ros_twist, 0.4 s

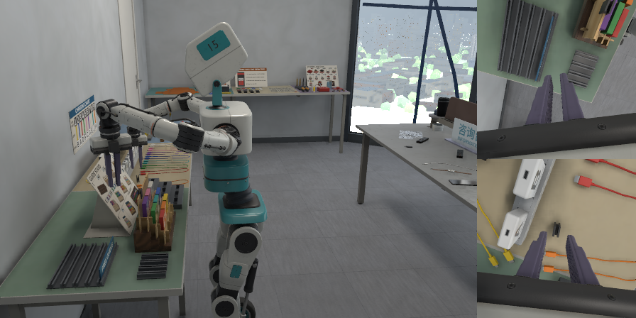R 497 -489 95, 0 0 -100, -97 -26 0, 34. L 451 370 322, 1 -1 -100, -91 -42 -1, 14. Base. Camera 157 1817 864, -9 -95 -31, -100 10 0

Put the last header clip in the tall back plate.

right_twist: {linear: {x: 0.000, y: 0.000, z: -0.021}, angular: {x: 0.02, y: -0.01, z: -0.02}}
right_gripper: {position: 0.034}
left_twist: {linear: {x: 0.000, y: 0.000, z: 0.000}, angular: {x: 0.00, y: 0.00, z: 0.00}}
left_gripper: {position: 0.014}
cmd_vel: {linear: {x: 0.000, y: 0.000}, angular: {z: 0.000}}
